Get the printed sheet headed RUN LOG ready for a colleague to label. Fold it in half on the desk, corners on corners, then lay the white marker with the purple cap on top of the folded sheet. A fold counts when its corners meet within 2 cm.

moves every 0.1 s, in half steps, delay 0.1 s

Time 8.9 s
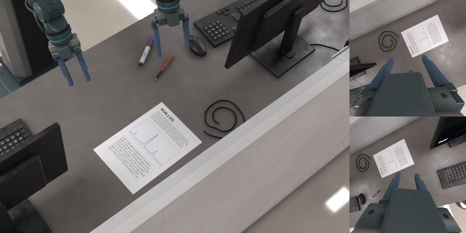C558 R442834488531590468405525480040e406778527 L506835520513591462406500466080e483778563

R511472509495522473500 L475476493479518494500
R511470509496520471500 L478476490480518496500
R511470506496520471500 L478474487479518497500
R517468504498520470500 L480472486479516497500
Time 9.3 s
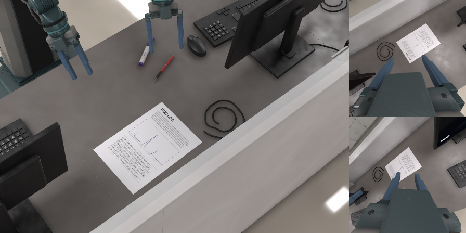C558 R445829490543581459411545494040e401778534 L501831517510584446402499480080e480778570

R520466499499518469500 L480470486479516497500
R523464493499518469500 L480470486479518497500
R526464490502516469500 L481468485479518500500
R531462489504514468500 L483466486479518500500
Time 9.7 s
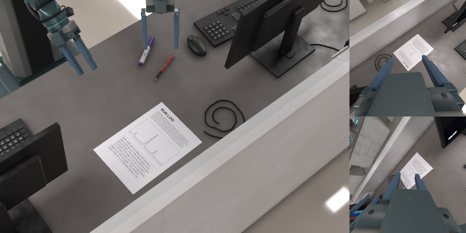C558 R450822488555569453424564506040e399778537 L497825513503574433400498493080e480778574

R534460484504514468500 L483464486479518500500
R534458481504514468500 L481464485479518503500
R537458478505514466500 L483462483479518503500
R538458477505512466500 L486462483479518503500
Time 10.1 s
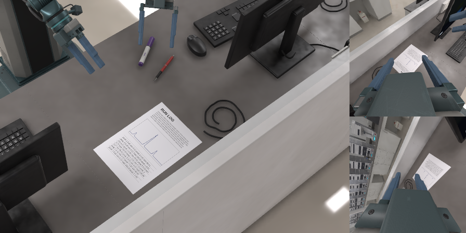C558 R458813484565556449443581517040e401778535 L493817510492562422400497508080e482778577

R540456476508510467500 L484460482480518504500
R540454476508508467500 L484460482480518504500
R528464481505506475500 L488468486484512503500
R510482494
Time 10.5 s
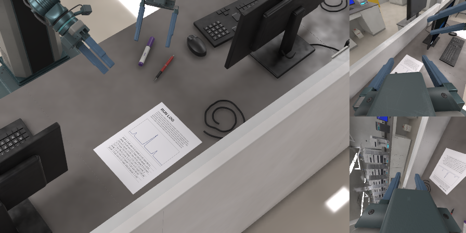C558 R466805478573543447464590525040e404778531 L491810506481551416402496520080e486778576

R500492503500500497500
R498496504
hold
hold
hold
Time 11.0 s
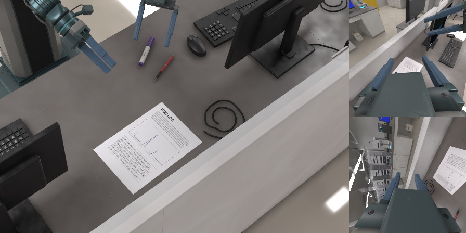C558 R467805478573543447466590525040e404778530 L491810506481550416402496520080e486778576

L497496503
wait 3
R498498501 L497498503
R498504501e500506500 L497504503e503506500
R497512503e500516500 L500512503e503516500
R497518503e498522501 L500518503e503522500
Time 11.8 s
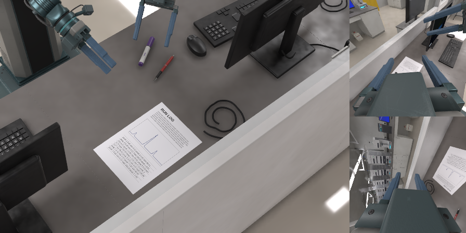C558 R467806478573543447465590525040e404780530 L490811506481550416402496520080e486780577

R498526501e500528500 L498526501e503528500
R498532501e500536500 L498532501e502536499
R498540501e502540499 L498540501e502540499
R498544501e502542499 L497544503e502542499
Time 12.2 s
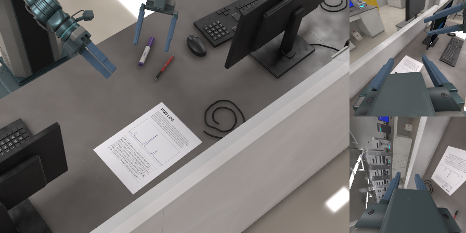C558 R467813478573543447465590525040e404787530 L490818506481550416402496520080e486787576

R498552501e503544497 L497550503e502544496
R498550501e503542497 L498550501e502542496
R497548503e502542499 L498548501e503542497
R498546504e500542500 L498546501e503542497
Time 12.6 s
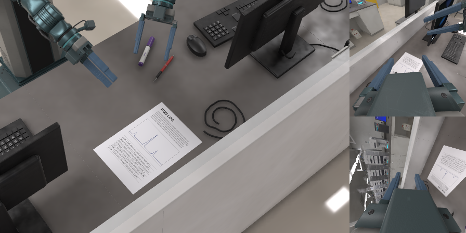C558 R467824478573544447464590526040e405797530 L490828506481552416402496520080e486797576

R500544503e500542500 L498544501e502542499
R498546501e502542499 L498546501e502542499
R498546501e502542499 L497546503e502542499
R498546501e500542500 L497546503e502542499
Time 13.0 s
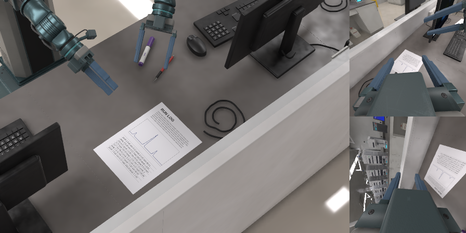C558 R467834478573544447464590526040e405807530 L490839506481552417402496520080e486807576

R497546503e500542500 L500546503e503542500
R497546503e500542500 L500546503e504542499
R498546501e502542499 L498546501e503542497
R498544501e500542500 L498544501e502542499
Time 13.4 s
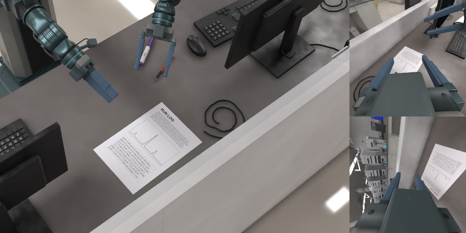C558 R466844478573544447464590526040e405817530 L490849506481552417402496520080e486817576

R498544501e500544500 L498544501e502544499
R498544501e500542500 L498544501e502542499
R498546501e502542499 L498544501e502542499
R498546501e500542500 L498546501e502542499
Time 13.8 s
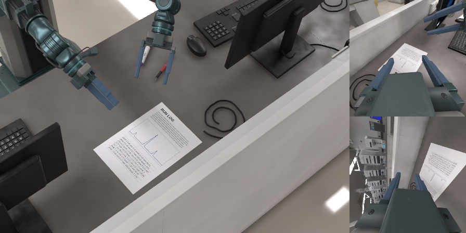C558 R466854478573544447464590526040e405827530 L490858506481551416402496520080e486827576

R498546501e500544500 L498546501e502544499
R498544501e500542500 L498544501e502542499
R500546503e500542500 L498546501e502542499
R498544504e500542500 L500544503e503542500
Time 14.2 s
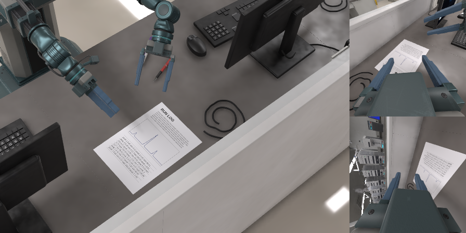C558 R466862478573544447464590526040e405835530 L490867506481551416402496520080e486835576

R497546503e500544500 L498546501e502544499
R498546501e502542499 L497546503e502542499
R500544500e502542499 L498544501e502542499
R498544501e500542500 L500544503e503542500
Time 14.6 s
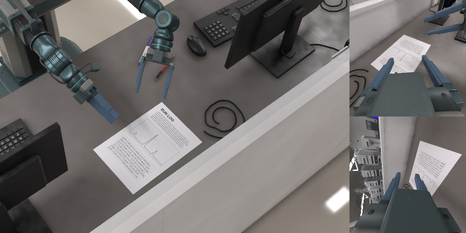C558 R466874478573544447464590526040e405847530 L490878506481552417402496520080e486847576

R498546501e500542500 L498546501e502542499
R498544501e500542500 L498544501e502542499
R498542501e500542500 L498542501e503542500
R498538501e498542501 L498538501e503542500
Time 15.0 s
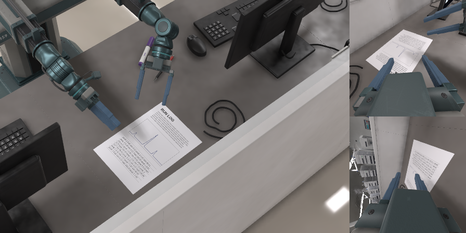C558 R466884478573544447464590526040e405857530 L490888506481551416402496520080e486857576

R498532501e497542503 L498532501e503542503
R498524501e498530501 L500524503498500501500e504530502
R498514501e498520501 L500516503e503520500
R498506501e500510500 L498506501e502510499
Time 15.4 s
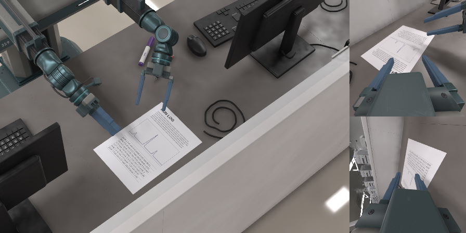C558 R466891478573542447466591525040e404864530 L490895506480550416402495520080e486864577

hold
hold
R500510503504500505500 L500510500506500498500
R500522503506502510500 L502522499513500497500
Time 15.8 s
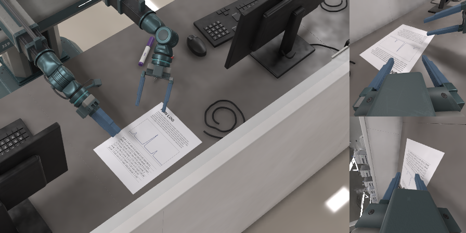C558 R466892478573543447465590525040e405864530 L490896506480551416402495520080e486864576

R501526502508502512500 L500524497513502497500
R500528503509500513500 L499524498513502497500
R500528500510500512500 L499524498516500497500
R500524500509500511500 L500522500513500497500
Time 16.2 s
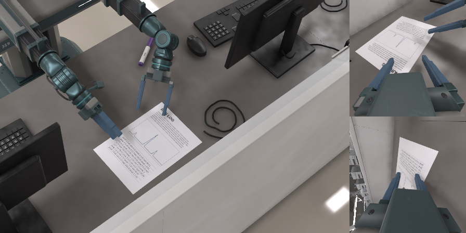C558 R467897478569552449458585531040e407864529 L491902505481559421402496521080e486864573

R498514501504500507500 L498512501509500498500
R498506501
R500506500501500502500
hold
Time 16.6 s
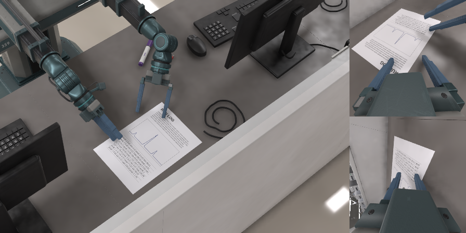C558 R467900478566557451454582533037e409864527 L491904505483564425402497520080e486864570

hold
R504504505 L500502500500500503500
R508502509500500500500 L500500500
R512502511 L500498500500496503500
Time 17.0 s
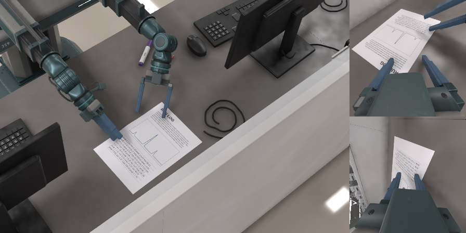C558 R467900479566556450455583533037e409865528 L491904505483563424402497520080e486865571

R512502511 L500498497500490503500
L499500493501484502500
R505502503 L499500490501478502500
L498498489501474502500
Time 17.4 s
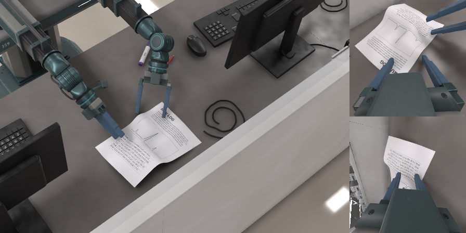C558 R469900480566556450455583533038e410865529 L491904504491563423400497509080e481865571

L501498489501474502500
L501500489501474502500
L501498489501474502500
L502498487501474502500
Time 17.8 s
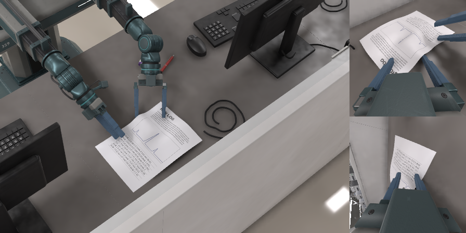C558 R469900480566556450455583533038e410865529 L491904502506563423401497489080e473865570

R503500503 L504498489501474502500
R501494504499498498500 L502500493501484502500
R498486507495498494500
R493482525493500492500 L502500499498498501500
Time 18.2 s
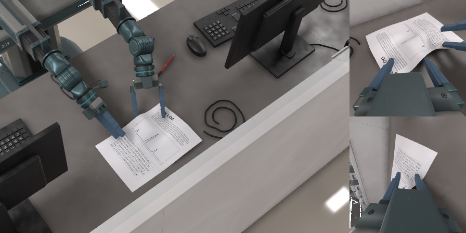C558 R469899481567555450456584532040e410864530 L491904500515563424403497477080e468864568

R492484546496500493500 L500498500
R504492563
R514500562501500502500
R511502540
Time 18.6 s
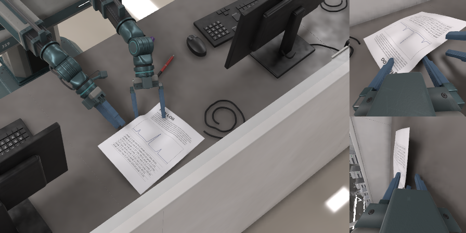C558 R469897491569552449459586531040e407865538 L491904500516563424403496477080e468865568

hold
hold
hold
hold
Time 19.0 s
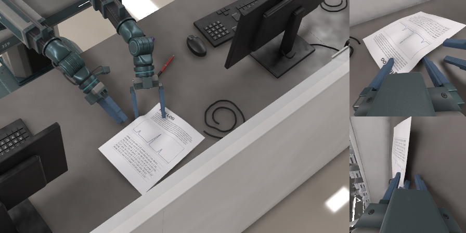C558 R470898494569552450458585531040e408865542 L491904500516563424403496477080e468865568

hold
R500498503
hold
hold
R498496501
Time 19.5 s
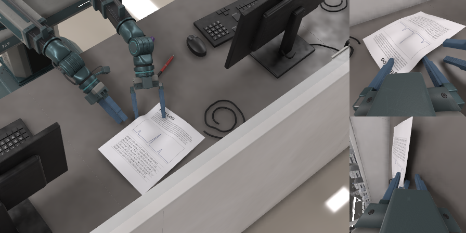C558 R470897494569552450458585531040e409865542 L491904500516563424403496477080e468865568

hold
R496498498
R481498482
R465498466500498500500
R462498456500496500500
R466500452
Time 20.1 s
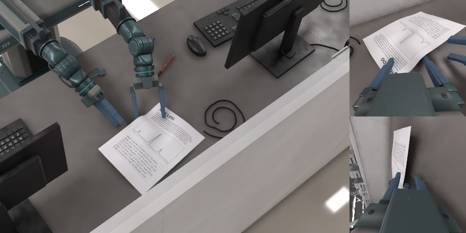C558 R466898490569552450458585531040e405865539 L491904500516563424403496477080e468865568

R471500448501496502500
R481500448
R497500447498498501500
R515498450498498501500
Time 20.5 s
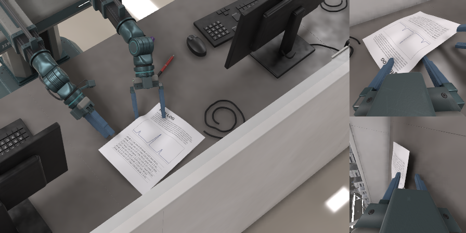C558 R460898477570553452456585530040e401865525 L491904500516563424403496477080e468865568

R530500455
R541496462
R540482470496500493500
R537468476491500487500
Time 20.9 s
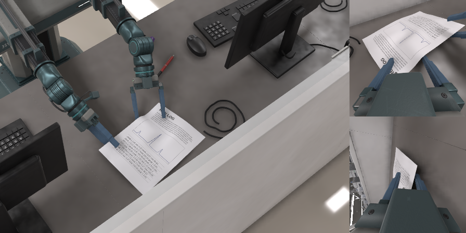C558 R468898467571552453456585529040e408865516 L491904500516563424403496477080e468865568

R536466477491500487500
R539470474492500488500
R537478476493500492500
R530486479496500495500
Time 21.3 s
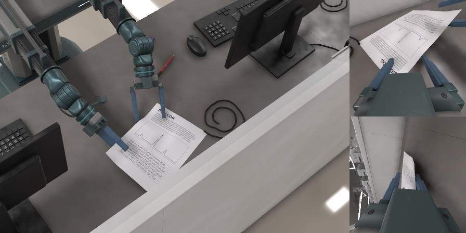C558 R476892462575543450464590524040e414865512 L491904500516563424403496477080e468865568

R516492488
hold
hold
hold
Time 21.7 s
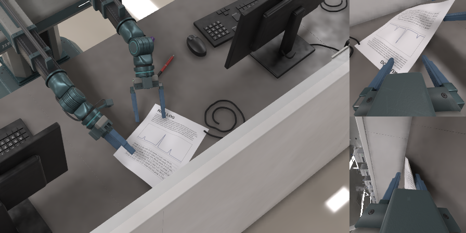C558 R479891459576542449465591523040e416865510 L491904500516563424403496477080e468865568

hold
hold
hold
L510480512490500498500
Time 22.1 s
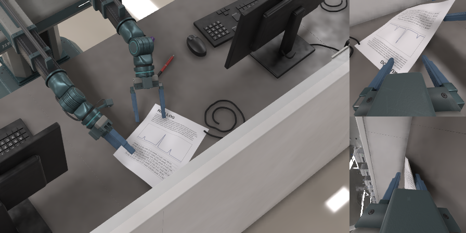C558 R479891460576542449465591523040e416865511 L491904500516563424403496477080e468865568

L524464519480500496465
L538470507485502495500
L549484489493502495500
L551492479498502494500
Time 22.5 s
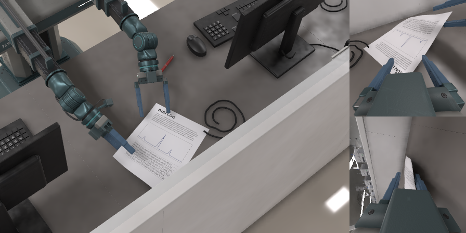C558 R479891460576542449465591523040e416865511 L498899501517555418403497478076e474865572

L550496481500500494500
L539510490507500499500
L527522498514500501500
L513526499515500503500
